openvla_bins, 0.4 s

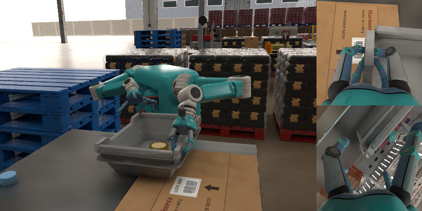R -101 12 1374, 22 56 -80, -13 -79 -59, 112, tips 0 -63 123, 95 0 110, 0 63 123, -93 0 112. L 71 154 930, -20 89 -42, -82 -39 -43, 10, tips 0 15 120, 19 0 122, 0 -8 121, -22 0 120. Camera 1446, -2 -96 -27

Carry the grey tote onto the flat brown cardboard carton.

124 114 140 128 128 128 227 128 128 128 128 128 128 128 128 128 129 128 129 159 134 102 128 122 127 0 128 128 129 128 128 128 129 128 128 128 128 128
